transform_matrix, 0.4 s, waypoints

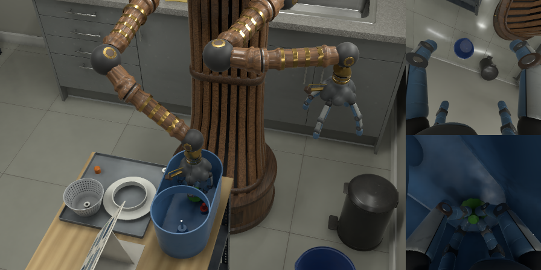R 636 4 52, 1 1 -100, -100 5 -1, 18, tips 0 -18 177, 18 0 177, 0 20 177, -20 0 177. L 443 481 348, 2 -1 -100, -47 -89 0, 195, tips 0 110 179, 110 0 179, 0 -110 179, -110 0 179. Base. Camera 1845 336 1638, -68 -17 -71, -21 98 -3
right matrix: -0.049 -0.999 0.007 0.636 -0.999 0.049 0.008 0.004 -0.008 -0.007 -1.000 0.052; gripper: 0.018; thumb: 0.000 -0.018 0.177; index: 0.018 0.000 0.177; middle: 0.000 0.020 0.177; ring: -0.020 0.000 0.177
left matrix: 0.885 -0.465 0.019 0.443 -0.465 -0.885 -0.009 0.481 0.021 -0.001 -1.000 0.348; gripper: 0.195; thumb: 0.000 0.110 0.179; index: 0.110 0.000 0.179; middle: 0.000 -0.110 0.179; ring: -0.110 0.000 0.179
base: 0.000 0.000 0.000

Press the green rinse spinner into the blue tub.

right matrix: -0.051 -0.999 0.004 0.635 -0.999 0.051 0.006 0.003 -0.006 -0.004 -1.000 0.053; gripper: 0.025; thumb: 0.000 -0.022 0.177; index: 0.022 0.000 0.176; middle: 0.000 0.023 0.177; ring: -0.023 0.000 0.177
left matrix: 0.885 -0.465 0.019 0.444 -0.465 -0.885 -0.007 0.481 0.021 -0.002 -1.000 0.348
